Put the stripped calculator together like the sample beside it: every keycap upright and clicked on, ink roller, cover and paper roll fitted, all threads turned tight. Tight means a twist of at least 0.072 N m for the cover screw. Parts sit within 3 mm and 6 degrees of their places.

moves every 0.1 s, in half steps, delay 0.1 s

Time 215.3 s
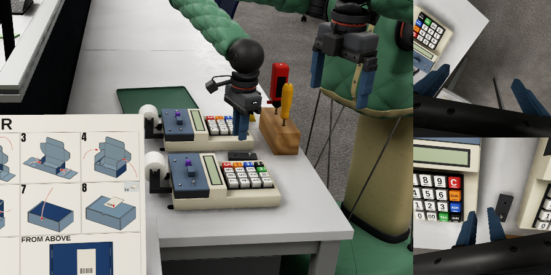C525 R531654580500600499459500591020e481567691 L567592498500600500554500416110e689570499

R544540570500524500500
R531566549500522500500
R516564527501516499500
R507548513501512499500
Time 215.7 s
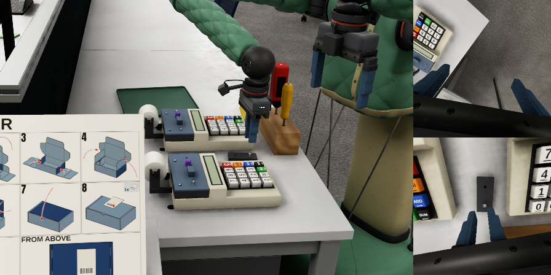C525 R539664593500600499475500597020e479569697 L567592498500600500554500416110e689570499

R503524506
R503506503500502500500
hold
hold
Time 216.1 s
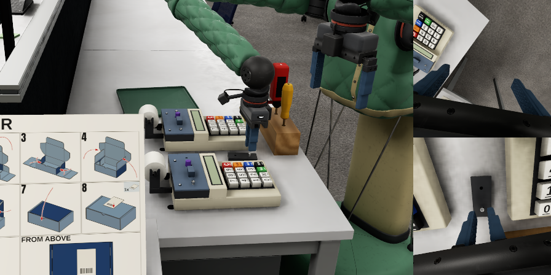C525 R540669594500600500479500598020e478573696 L567592498500600500554500416110e689570499

R500508503
R500518503
R500522503
R501518501
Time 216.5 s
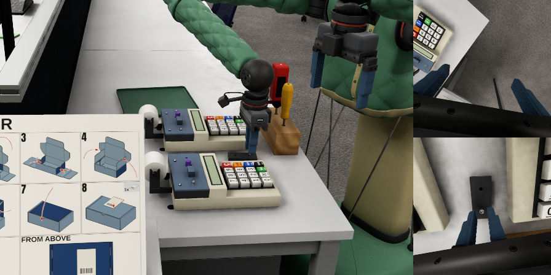C525 R540672594500600500479500598020e478575696 L567592498500600500554500416110e689570499

R501510501
hold
R500498503
R500498503500500500480
hold
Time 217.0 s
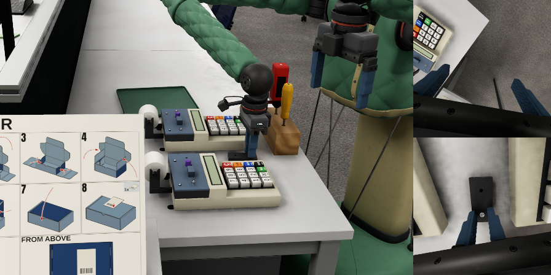C525 R540674594500600500479500598020e478576696 L567592498500600500554500416110e689570499

hold
hold
R501494501
R501472501e501484499
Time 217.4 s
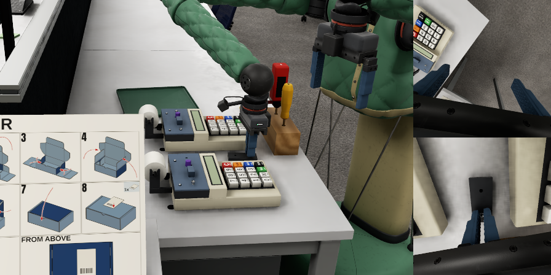C525 R540674594500600500479500598008e478576695 L567592498500600500554500416110e689570499

R497446500
R481422490
R467416479
R444426463
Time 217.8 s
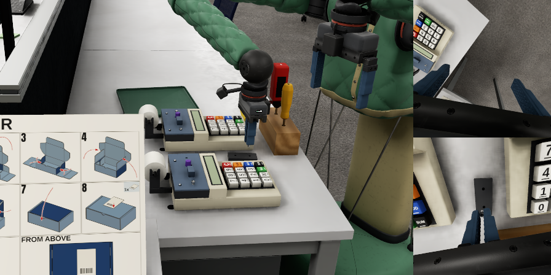C525 R537662592500600500479500598008e478570697 L567592498500600500554500416110e689570499

R429450453
R417470445e505502480
R413484443e507508473
R414492442
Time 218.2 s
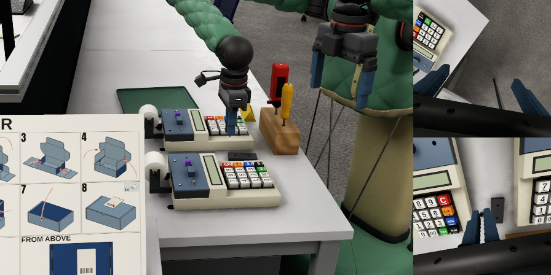C525 R521653581501600501479499598008e479566697 L567592497500600500554500416110e689570499

R414498442
R417502445
R420506448
R443512461
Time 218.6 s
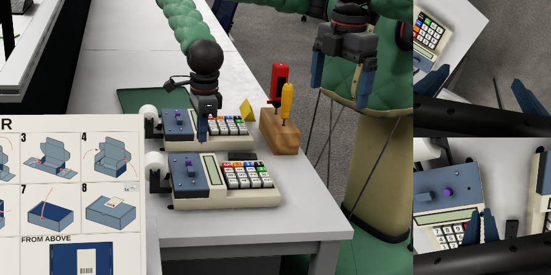C525 R503653569501600501479499598008e480569691 L567592498500600500554500416110e689570499

R466516478
R484512490
hold
R500496503
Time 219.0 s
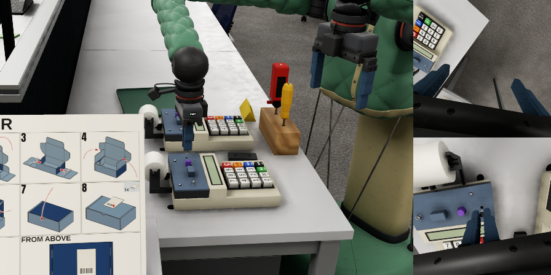C525 R496656564500600500479500598008e481573687 L567592498500600500554500416110e689570499

hold
R500498503
R501508501
R501514501
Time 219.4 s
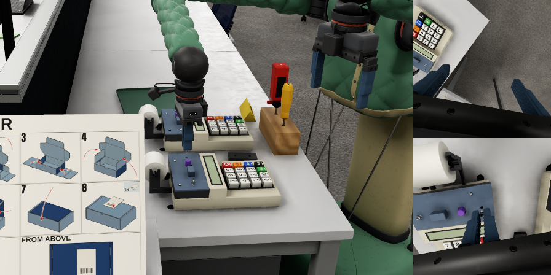C525 R496656564500600500479500598008e481573687 L567592498500600500554500416110e689570499

R501514501
R500512503
R501510504
R501510504
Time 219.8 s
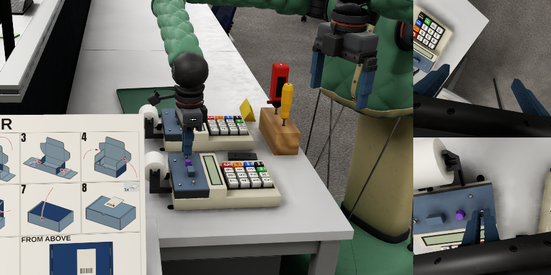C525 R496659564500600500479500598008e481575687 L567592497500600500554500416110e689570499

R501510501
R501510501
hold
hold
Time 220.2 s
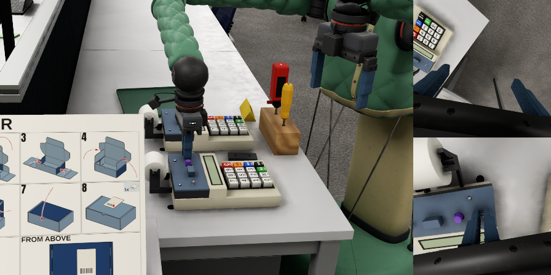C525 R496662564500600500479500598008e481576686 L567592498500600500554500416110e689570499

R501500501500500500510
R501500501500500500508
hold
hold
hold
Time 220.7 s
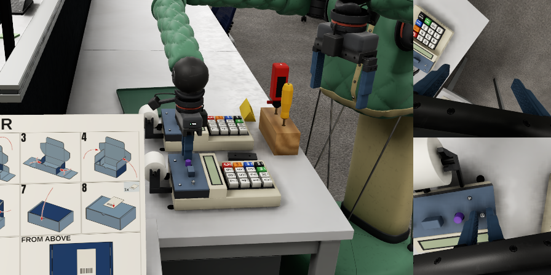C525 R496662564500600501479499598016e481576686 L567592498500600500554500416110e689570499

R501496504
R501482504
R501456504e506482491
R501424504500500500540
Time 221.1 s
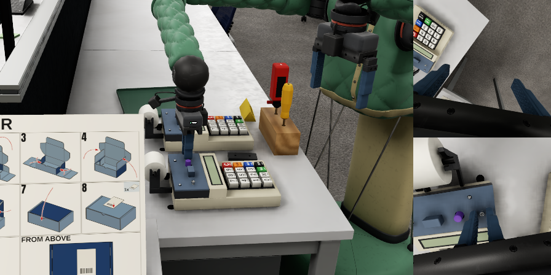C525 R496660564500600500479500598016e481576686 L567592498500600500554500416110e689570499

R504400507500500500540
R510390513500502500540
R514386520500502500521
R525394529
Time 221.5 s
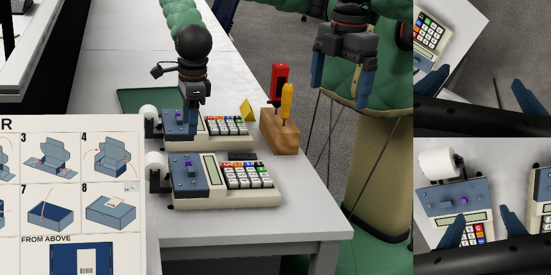C525 R497640565500600500480500598064e482565689 L567592498500600500554500416110e689570499

R533400540
R546416553
R558436567500502500500e498464542
R566458578e495472548
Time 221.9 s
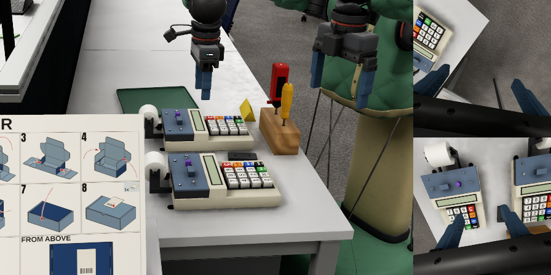C525 R505621574500600500480500598064e482554697 L567592498500600500554500416110e689570499

R572478584e494484547
R574494585e492492545
R574500585e492496543
R574500585501502499500e494494541
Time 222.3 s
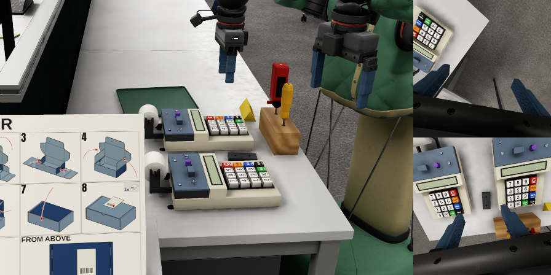C525 R521617592499600500481500598064e481548710 L567592498500600500554500416110e689570499

R576498585
R575498584
R576500588
R574498585500502497500
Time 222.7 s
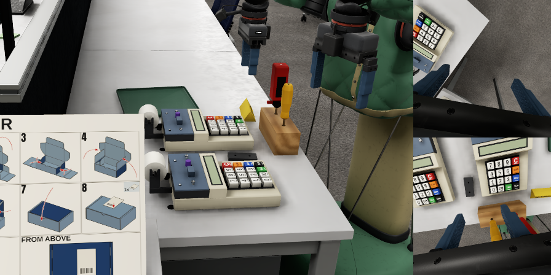C525 R537617609499600500482500598064e480545720 L567592498500600500554500416110e689570499

R574498585e502490530
R574498585
R574500585
R563500573
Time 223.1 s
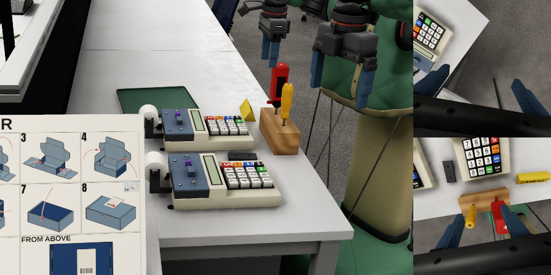C525 R552617627500600500482500598064e481542728 L567592498500600500554500416110e689570499

R549498556
R529498533
R513498515
R503498506500502500500
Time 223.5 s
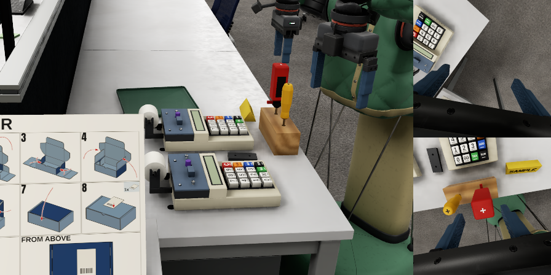C525 R561617637500600500482500598064e481540731 L567592498500600500554500416110e689570499

hold
hold
R501508501500502500500
R503520500500506500500e498510484
